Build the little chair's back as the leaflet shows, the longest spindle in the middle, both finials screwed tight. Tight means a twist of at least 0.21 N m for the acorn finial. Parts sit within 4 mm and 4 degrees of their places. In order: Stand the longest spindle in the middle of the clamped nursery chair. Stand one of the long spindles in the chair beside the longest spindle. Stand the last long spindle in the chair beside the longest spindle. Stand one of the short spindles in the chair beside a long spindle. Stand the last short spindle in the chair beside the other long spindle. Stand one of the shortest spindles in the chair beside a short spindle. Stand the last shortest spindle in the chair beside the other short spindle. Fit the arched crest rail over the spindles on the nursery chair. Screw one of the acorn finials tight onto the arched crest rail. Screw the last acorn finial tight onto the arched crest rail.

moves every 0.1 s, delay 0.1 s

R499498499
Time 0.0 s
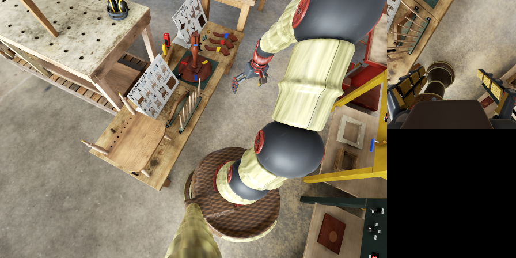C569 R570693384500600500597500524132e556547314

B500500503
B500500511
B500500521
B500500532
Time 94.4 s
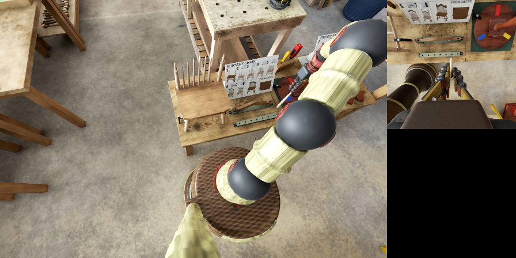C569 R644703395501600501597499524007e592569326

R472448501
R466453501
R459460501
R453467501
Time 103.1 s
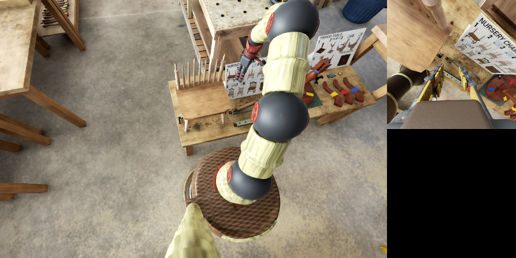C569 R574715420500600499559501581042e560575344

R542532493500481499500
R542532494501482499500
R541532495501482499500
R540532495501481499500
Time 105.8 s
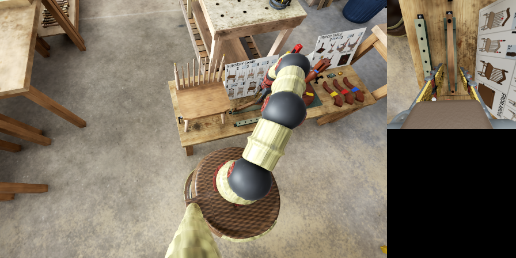C569 R617773416500600500476500597042e588624354

R499524498501500500500
R500515499
R500506499
hold
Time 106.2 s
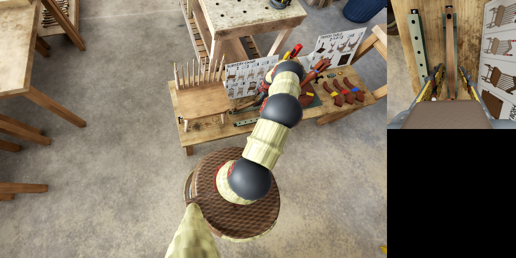C569 R617784416499600500475500597042e588633354

hold
R499497500500500500460
R499498499500500500460
R499498499500500500460
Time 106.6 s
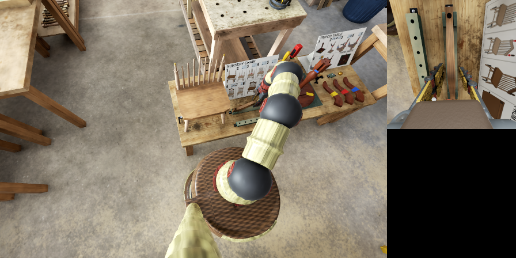C569 R617784416500600500475500597042e589634355

hold
R500497499500500500463
hold
hold
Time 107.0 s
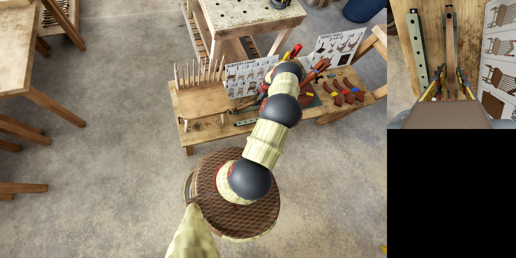C569 R617784416499600500475500597021e589634355

hold
R499498499
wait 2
R499492499
R499484499
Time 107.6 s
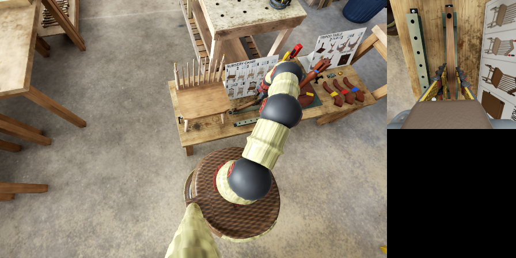C569 R617784416499600500475500597020e589634355

R500469500
R500458499
R500448499
R499445498
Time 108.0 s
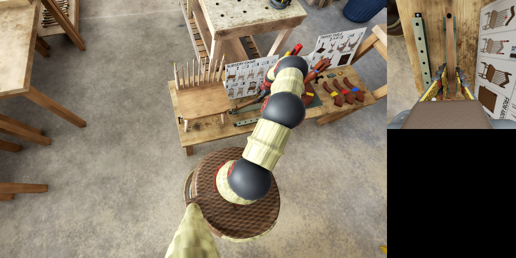C569 R617774416500600500475499597020e588624353

R498444499500500500500
R497444500
R494444499
R491444499
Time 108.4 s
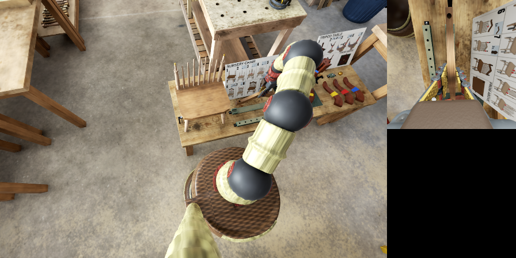C569 R616751416500600501475499597020e586604350

R488445499
R485445499
R481446500
R476448500
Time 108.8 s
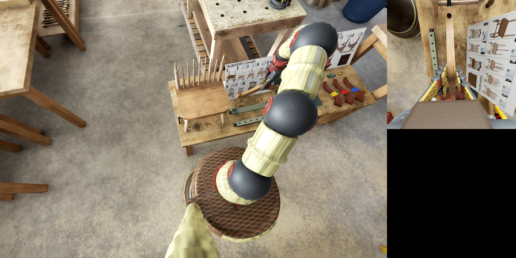C569 R612728415500600501475499597020e581587344

R472451500
R469453500
R466455500
R462458500
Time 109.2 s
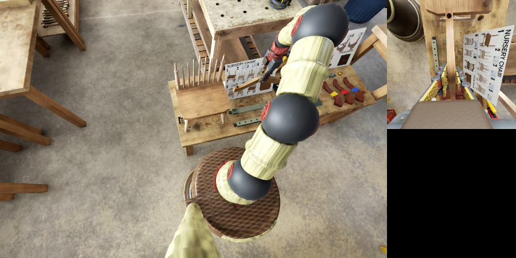C569 R601708416500600501475499597020e573572338

R459462499
R456465499
R454468500
R452470500
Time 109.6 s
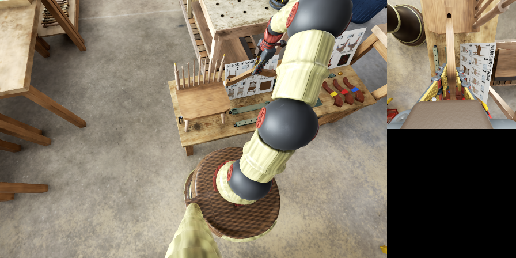C569 R584692415500600501475499597020e563561333

R450474500
R449476500
R449479500
R448480500
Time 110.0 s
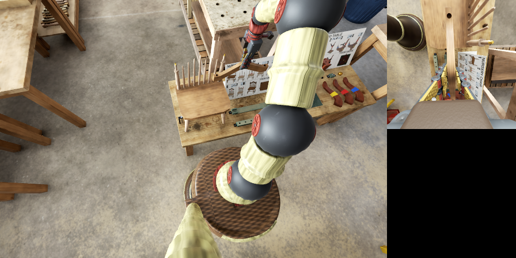C569 R564682416500600500475500597020e553554328

R448481499
R448480500
R449480500
R449479501
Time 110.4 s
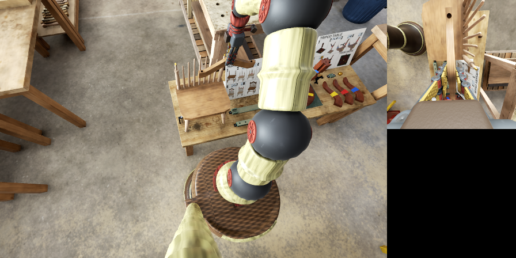C569 R542674416500600500475500597020e543551325

R450477503
R452476505
R458475506
R466475508
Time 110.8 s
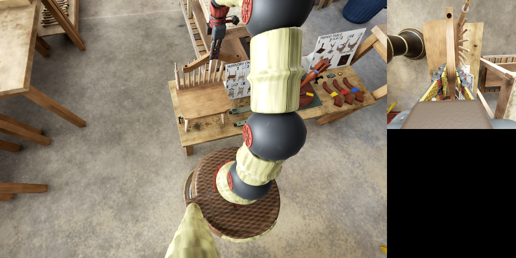C569 R521665417500600500475500597020e535549323

R479478508
R491485506
R499491503
hold
